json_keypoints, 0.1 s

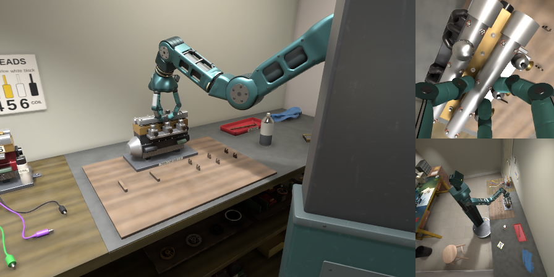R 246 556 177, 2 2 -100, -61 -79 -2, 27, tips 0 -24 153, 18 10 151, -18 10 151. Base. Camera -552 167 443, 89 25 -37, 28 -96 2
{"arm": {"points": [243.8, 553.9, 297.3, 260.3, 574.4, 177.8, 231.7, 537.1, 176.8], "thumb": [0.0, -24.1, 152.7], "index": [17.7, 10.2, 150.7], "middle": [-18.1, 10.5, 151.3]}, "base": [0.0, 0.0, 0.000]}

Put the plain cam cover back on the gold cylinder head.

{"arm": {"points": [243.5, 553.7, 291.3, 255.1, 567.8, 171.7, 235.8, 542.7, 171.0], "thumb": [0.0, -13.0, 148.6], "index": [10.8, 6.9, 147.9], "middle": [-10.0, 6.0, 147.8]}}
